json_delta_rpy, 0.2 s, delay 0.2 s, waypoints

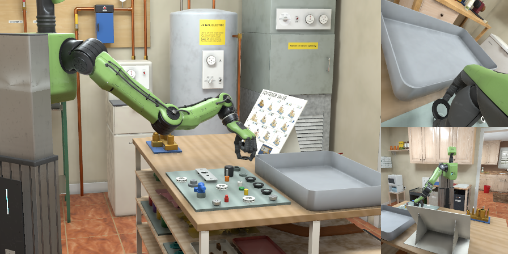R 480 -576 898, -1 1 -100, -15 -99 -1, 22, tips 15 21 124, 15 72 125, 6 44 68, -10 41 61. Base. Camera -1449 -1407 1401, 86 48 -18, 49 -87 0

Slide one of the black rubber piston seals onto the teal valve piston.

{"arm": {"position": {"x": 52.2, "y": 20.0, "z": 63.6}, "rotation": {"roll": 0.1, "pitch": 0.0, "yaw": 15.8}, "grip": 0.07, "thumb": {"thumb_x": 0.2, "thumb_y": 4.5, "thumb_z": -0.7}, "index": {"index_x": 0.4, "index_y": -4.4, "index_z": -0.6}, "middle": {"middle_x": 0.0, "middle_y": -0.2, "middle_z": 0.6}, "ring": {"ring_x": 0.0, "ring_y": -0.5, "ring_z": 0.6}}}
